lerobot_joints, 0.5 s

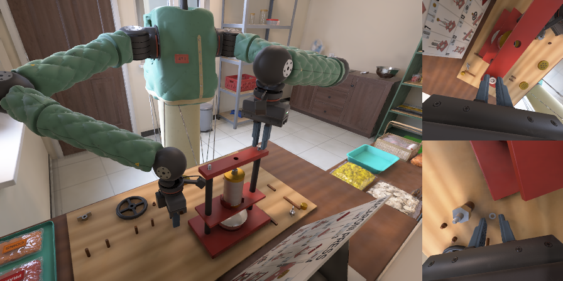R joints 77 48 -98 103 77 -75 -37, 753 -234 39, 0 0 -100, 100 7 0, 26. L joints 82 28 -78 98 84 -99 12, 784 14 281, 0 0 -100, -84 -55 0, 15. Torso joints 731. Base. Camera 1212 -306 571, -81 33 -49, 36 93 3
{"right_j1.pos": 77.1, "right_j2.pos": 47.7, "right_j3.pos": -97.5, "right_j4.pos": 102.6, "right_j5.pos": 77.1, "right_j6.pos": -75.2, "right_j7.pos": -37.1, "right_grip.pos": 24, "left_j1.pos": 82.1, "left_j2.pos": 28.0, "left_j3.pos": -77.8, "left_j4.pos": 98.5, "left_j5.pos": 83.5, "left_j6.pos": -98.9, "left_j7.pos": 12.4, "left_grip.pos": 13, "t1.pos": 731.2, "forward.pos": 0.0, "left.pos": 0.0, "turn_left.pos": 0.0}

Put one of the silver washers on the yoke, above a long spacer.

{"right_j1.pos": 77.2, "right_j2.pos": 47.7, "right_j3.pos": -97.5, "right_j4.pos": 102.6, "right_j5.pos": 77.1, "right_j6.pos": -75.2, "right_j7.pos": -37.1, "right_grip.pos": 24, "left_j1.pos": 81.5, "left_j2.pos": 28.0, "left_j3.pos": -78.1, "left_j4.pos": 98.4, "left_j5.pos": 83.0, "left_j6.pos": -98.4, "left_j7.pos": 12.2, "left_grip.pos": 11, "t1.pos": 731.1, "forward.pos": 0.0, "left.pos": 0.0, "turn_left.pos": 0.0}
